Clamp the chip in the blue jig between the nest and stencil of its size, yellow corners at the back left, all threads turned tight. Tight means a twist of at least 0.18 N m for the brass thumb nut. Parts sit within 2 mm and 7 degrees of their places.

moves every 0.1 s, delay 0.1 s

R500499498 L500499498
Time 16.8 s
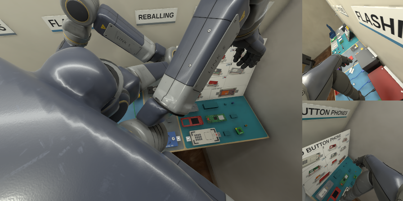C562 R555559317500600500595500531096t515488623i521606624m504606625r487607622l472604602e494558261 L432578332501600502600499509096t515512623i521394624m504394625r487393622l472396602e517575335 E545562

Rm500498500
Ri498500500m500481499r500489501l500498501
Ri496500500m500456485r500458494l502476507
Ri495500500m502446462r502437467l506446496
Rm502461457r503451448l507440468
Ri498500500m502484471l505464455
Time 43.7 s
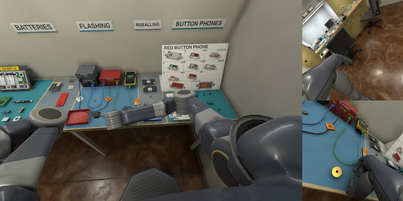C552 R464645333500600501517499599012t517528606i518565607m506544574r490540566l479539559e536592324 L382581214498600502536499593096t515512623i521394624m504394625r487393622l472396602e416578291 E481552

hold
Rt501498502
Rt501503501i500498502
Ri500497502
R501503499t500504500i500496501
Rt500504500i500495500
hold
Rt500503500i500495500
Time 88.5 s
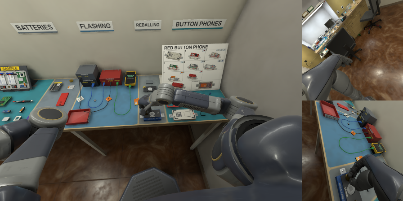C552 R492631338505600496427506568000t509538623i522548621m507557621r491541558l479540553e587589312 L382581215498600502536499593096t515512623i521394624m504394625r487393622l472396602e416579292 E481552

Rl500501499
R506515500498516498500r500501499l500501499
R507515499498535498500t508514496l500501499
R507515499498532499500t508513496i501504502m500497501r500502499
R507515498498516499500t508511497i501505502m500498501
Rt509510498i501506503
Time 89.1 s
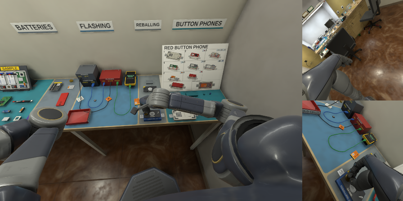C552 R493631338503600495455506589000t507538623i522546621m507557621r490543556l478542551e581595312 L382581215498600502536499593096t515512623i521394624m504394625r487393622l472396602e417578292 E481552

Rm499497502
Rt509510497i501505502
R506515498497516498500e491508500
R506515497497535499500t509509498i501506503e474517502
R506515496498532499500t509510497i501505502
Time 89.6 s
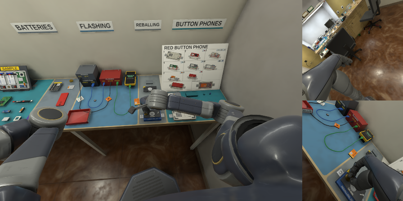C552 R492631337502600494471506595000t507539623i522547621m507558621r490543556l478542551e574598314 L382581215498600502536499593096t515512623i521394624m504394625r487393622l472396602e416579292 E481552

R506515496497516499500t510511497i501504502m499495501
hold
R507515495497502499500t511512497
hold
hold
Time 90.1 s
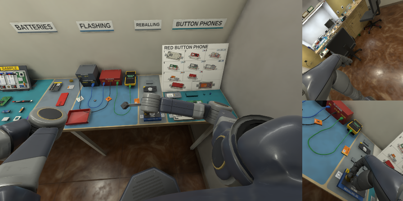C552 R492631337500600494491505599000t505539623i522547621m508559621r490543556l478542551e571599314 L382581215498600502536499593096t515512623i521394624m504394625r487393622l472396602e416578292 E481552

R506512496t511508498i501506503m499496502r500500501l500500501
R506507496t510498500i502514504m500503503r500497503l501499504
R506502496t508488502i502518504m500508504r500497506l501498507
R506498497t506486502i502515503m498509503r500499505l500499504
R505494498t502488501i501518502m498508502r500500504
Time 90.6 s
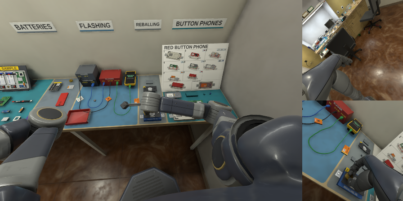C552 R493630336501600492492508599018t514530624i523560624m508566625r490540562l478540557e571599314 L382581214498600502536499593096t515512623i521394624m504394625r487393622l472396602e416578291 E481552

R502490500i500515501l500500502
R501485500507501504500t500498500i500506500m499501500r500500502
R502482500517502509500i500499500m500499500r500500502e514499494
R503485501523504513500i500496500r500500502e521502487
R503489503527504516500l501499501e525505480
